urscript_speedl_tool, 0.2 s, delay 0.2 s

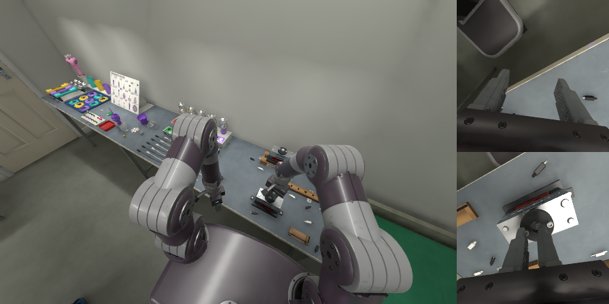R 225 725 335, 0 100 -1, -71 1 70, 18. L -63 738 308, 0 100 0, -31 0 95, 70. Base. Camera 867, 0 76 65, 100 0 0

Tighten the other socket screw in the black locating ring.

speedl(in_tool([-0.009, 0.025, -0.003, -0.01, 0.01, -2.08]), a=5) # right
rq_move(206) # right
speedl(in_tool([0.000, 0.000, 0.000, 0.00, 0.00, 0.00]), a=5) # left
rq_move(65) # left
set_base([0.000, 0.000, 0.00])
